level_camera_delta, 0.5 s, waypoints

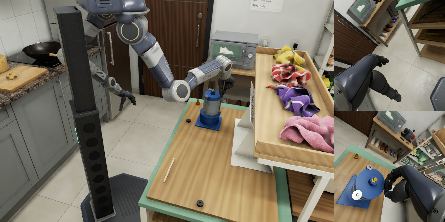R 314 625 1198, -1 100 0, 50 0 87, 19, tips 13 31 124, 25 66 126, 6 65 125, -10 40 63, -21 39 57. L -251 857 1421, 0 100 0, -72 0 -70, 96, tips 15 12 123, 21 -106 124, 4 -106 125, -13 -107 122, -28 -104 102. Base. Camera 1655, 1 53 85, 100 -2 0

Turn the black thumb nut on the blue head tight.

R501500501500615500485t503516495i498490497m500492497r500501495l500501496 L500500501 B500500500
